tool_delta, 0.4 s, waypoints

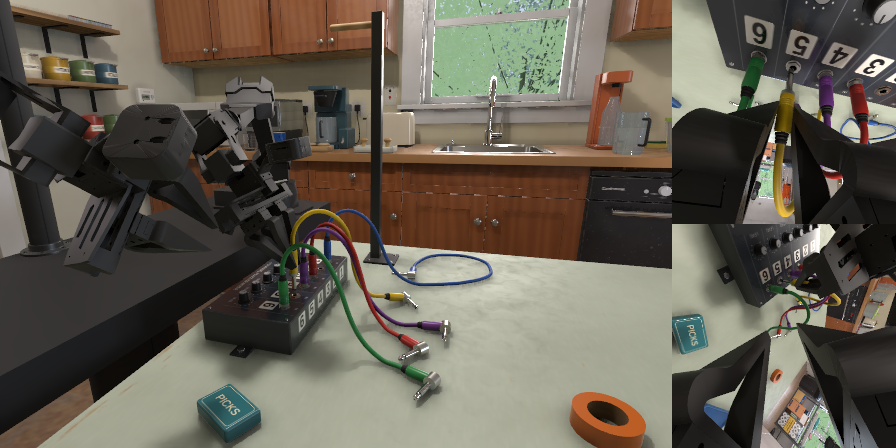R -136 116 389, 53 63 56, 15 -73 67, 26. L -62 191 515, 55 82 -17, 32 -2 95, 12. Camera 295, 0 27 96, 100 2 0

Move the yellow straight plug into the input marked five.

R500501499499499500500 L508501511500500500491
